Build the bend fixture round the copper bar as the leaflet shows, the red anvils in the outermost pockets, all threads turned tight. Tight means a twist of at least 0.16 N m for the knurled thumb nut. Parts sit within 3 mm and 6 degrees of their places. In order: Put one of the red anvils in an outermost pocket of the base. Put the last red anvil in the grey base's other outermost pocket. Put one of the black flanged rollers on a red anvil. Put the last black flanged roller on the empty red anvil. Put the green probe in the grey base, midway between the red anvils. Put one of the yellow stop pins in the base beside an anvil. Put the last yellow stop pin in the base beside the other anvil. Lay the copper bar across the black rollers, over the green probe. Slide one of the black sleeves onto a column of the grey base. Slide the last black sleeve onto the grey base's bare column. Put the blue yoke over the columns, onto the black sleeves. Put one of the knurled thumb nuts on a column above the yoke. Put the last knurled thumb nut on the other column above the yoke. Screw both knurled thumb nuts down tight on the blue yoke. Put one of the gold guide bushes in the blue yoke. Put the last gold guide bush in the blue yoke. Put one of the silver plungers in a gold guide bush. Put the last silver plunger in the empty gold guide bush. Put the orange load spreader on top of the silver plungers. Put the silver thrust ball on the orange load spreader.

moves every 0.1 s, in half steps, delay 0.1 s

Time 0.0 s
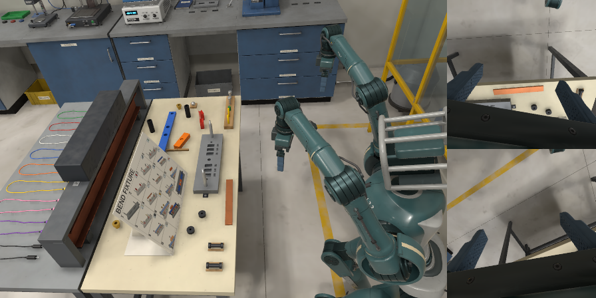C542 R590690553500600500467500406110e611659485 L536705460500600501466501406110e565665392

hold
R500496500 L500496500
R500486500e500486500 L500486500e500486500
R500474500e500472500 L500474500e500472500
R500464500e500462500 L500464500e500462500
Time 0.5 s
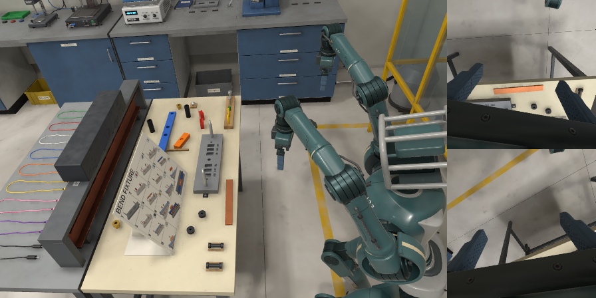C542 R590687553500600500467500406110e611656485 L536702460500600501466501406110e565662392

R500454500e500460503 L500454500e502460501
R500450500e500460503 L500450500e500460503
R500454500e500460503 L500452500e500460503
R500458500e500460500 L500458500e500460500
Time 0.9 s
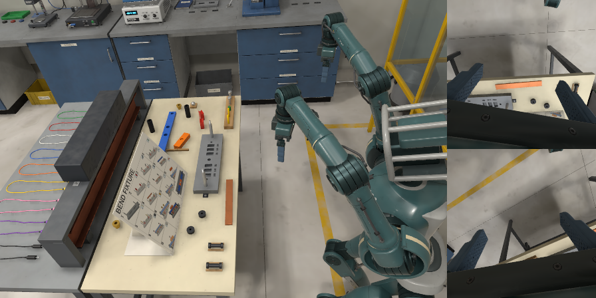C542 R590677553500600500467500406110e611647485 L536691460500600501466501406110e565653392

R500460500e500460500 L500460500e500460500
R500464500e498460499 L500464500e498460499
R500464500e498460499 L500464500e498460499
R500460500e500460500 L500462500e500460500
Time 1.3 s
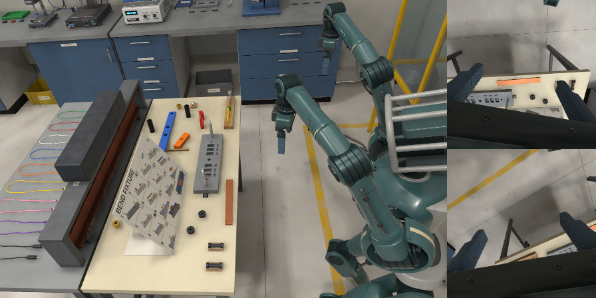C542 R590668553500600500467500406110e611638485 L536682460500600501466500406110e565644392

R500460500e500460500 L500462500e500460500
R500460500e500460500 L500460500e500460500
R500460500e500460500 L500458500e500460500
R500460500e500460500 L500460500e500460500
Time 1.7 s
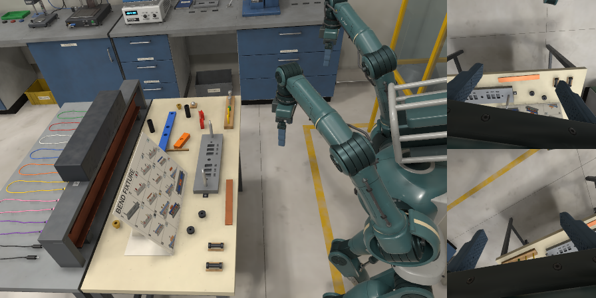C542 R590659553500600500467500406110e611629485 L536673460500600501466501406110e565636392

R500462500e500460500 L500462500e500460500
R500470500e500460497 L500468500e500460497
R500480500e499466494 L500480500e500466497
L500492500
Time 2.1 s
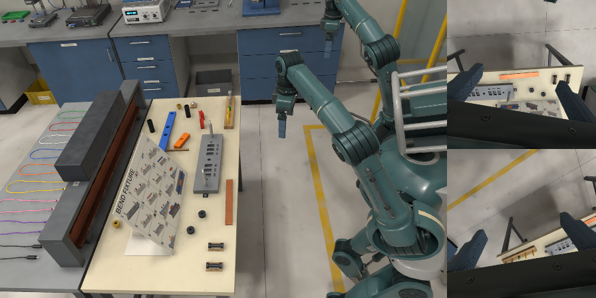C542 R590652553500600500467500406110e611621485 L536667460500600501466500406110e565627392

hold
hold
hold
hold
L500500500
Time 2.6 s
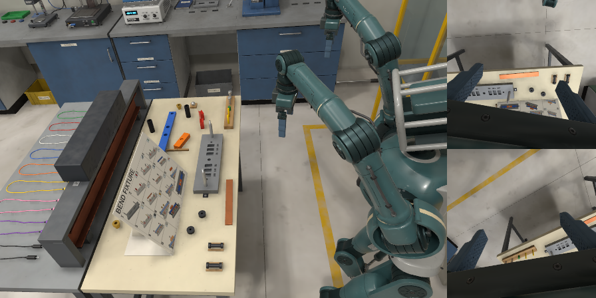C542 R590652553500600500467500406110e611620485 L536667460500600501466501406110e565627392

R502500501
R505504504498502499500
R509506508
R512510510498502499500e489504507
R515512510497504497500e485506508
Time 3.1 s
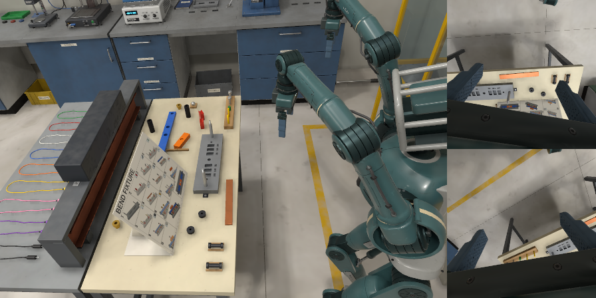C542 R592654555500600499465499406110e610621486 L536667460500600501466500406110e565627392

R517514511497504497500e488508511
R523516514496504499500e488508514
R528518516494506498500e484508516
R531520518495508496500e482510519
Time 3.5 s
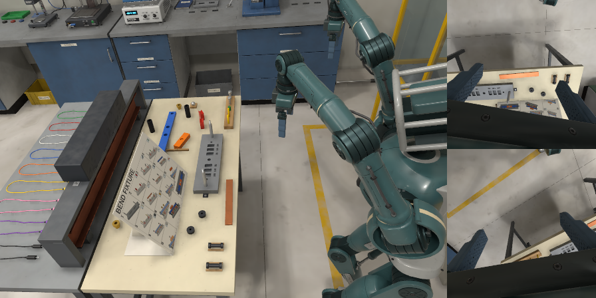C542 R597657558502600496462497408110e607622489 L536667460500600501466501406110e565627392

R531522518495508496500e482514519
R536520517495508496500e481516520
R541520516497508495500e478516520
R547520516498510496500e476518522
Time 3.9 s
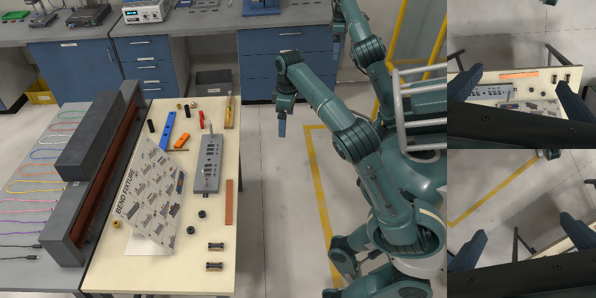C542 R605662562505600492456495410110e602626493 L536667460500600501466501406110e565627392

R548518514498510496500e477522525
R549516513499512494500e475524526
R552512512501512493500e474526528
R555510509502512491500e474528528
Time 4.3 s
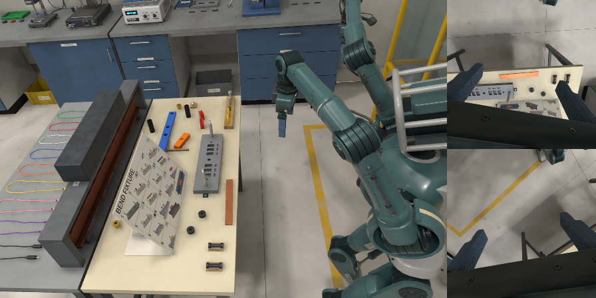C542 R616665565508599491448496415110e597631499 L536667460500600501466501406110e565627392

R556506505504512493500e473530527
R556500502506510492500e474534528
R556496502509506486500e471538528
R551492504511500481500e466548529
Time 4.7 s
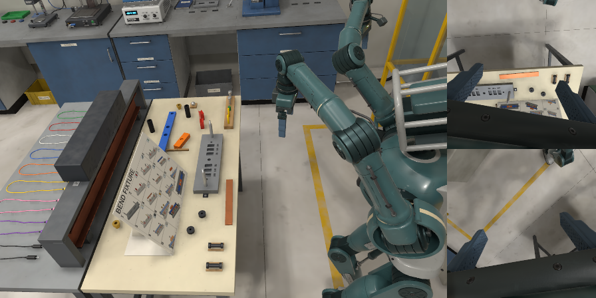C542 R628666566514599495442504419110e591638505 L536667460500600501466501406110e565627392

R546488507515486473500e457558527
R537486515514468462500e454568521
R526482519509456455500e453574516
R516478521503452450500e456578513
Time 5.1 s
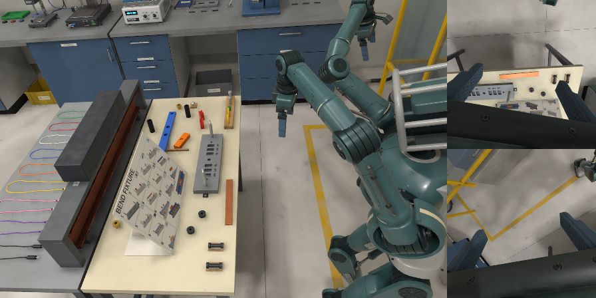C542 R637663569539592510464525410110e582652510 L536667460500600501466501406110e565627392

R509472520498448443500e458580507
R500464518492448438500e464584506
R492456516487450432500e468590504
R480452515484452429500e473592501
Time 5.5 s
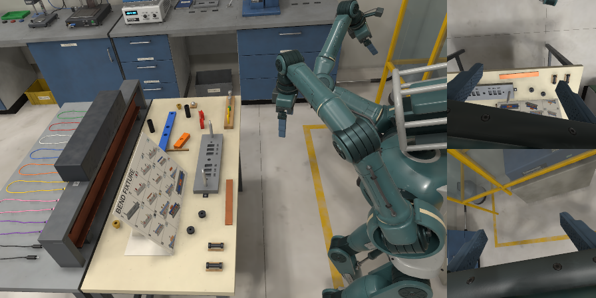C542 R638655573569567528514525404110e573671511 L536667460500600501466501406110e565627392

R467450512479454425500e478594498
R454448506473458420500e486598498
R443444499470464415500e494604498
R442434483472480409500e505606504
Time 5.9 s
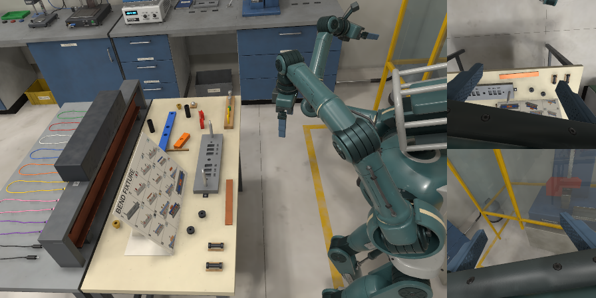C542 R628643575586525545549487414110e570692511 L536667460500600501466501406110e565626392

R464410444484512403500e527606530
R492388394509548414500e555588569
R500388362534568432500e572558589
R483408348546572442500e579540587
